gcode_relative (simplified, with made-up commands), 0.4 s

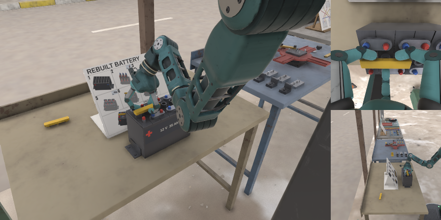R 509 -28 170, 0 0 -100, -41 -91 0, 42, tips 0 -29 136, 25 15 136, -25 15 136. Base. Camera -135 284 664, 70 -43 -57, -52 -85 1

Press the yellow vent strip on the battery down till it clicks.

G91 G1 X0.0 Y0.0 Z0.0 A0.0 B0.0 C0.0 S33.2
M100 (thumb) 0.0 5.6 -0.1
M100 (index) -3.8 -1.9 -0.3
M100 (middle) 3.7 -1.8 -0.2
